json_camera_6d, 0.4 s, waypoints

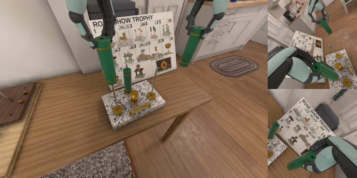R 167 -150 259, 0 68 74, -45 -66 61, 22, tips 13 21 104, 21 55 105, 5 55 105. L -65 -96 188, 2 69 72, -54 62 -57, 20, tips 13 -22 104, 20 -57 105, 5 -52 105. Base. Head 0 21. Camera 369, 0 -68 -74
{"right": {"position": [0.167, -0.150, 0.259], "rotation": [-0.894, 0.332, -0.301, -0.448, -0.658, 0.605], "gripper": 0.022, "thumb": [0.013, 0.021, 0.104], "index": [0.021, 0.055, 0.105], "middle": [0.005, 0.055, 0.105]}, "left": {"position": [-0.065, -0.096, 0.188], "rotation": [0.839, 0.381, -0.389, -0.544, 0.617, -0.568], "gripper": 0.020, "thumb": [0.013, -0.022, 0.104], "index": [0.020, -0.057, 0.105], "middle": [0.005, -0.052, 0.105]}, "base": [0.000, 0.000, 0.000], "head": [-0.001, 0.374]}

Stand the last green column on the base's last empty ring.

{"right": {"position": [0.167, -0.151, 0.258], "rotation": [-0.892, 0.332, -0.307, -0.453, -0.655, 0.605], "gripper": 0.007, "thumb": [0.015, 0.037, 0.100], "index": [0.019, 0.047, 0.103], "middle": [0.005, 0.049, 0.103]}, "left": {"position": [-0.065, -0.090, 0.194], "rotation": [0.838, 0.381, -0.390, -0.545, 0.617, -0.568], "gripper": 0.005, "thumb": [0.014, -0.038, 0.099], "index": [0.019, -0.047, 0.102], "middle": [0.005, -0.048, 0.103]}, "base": [0.000, 0.000, 0.000], "head": [-0.001, 0.375]}
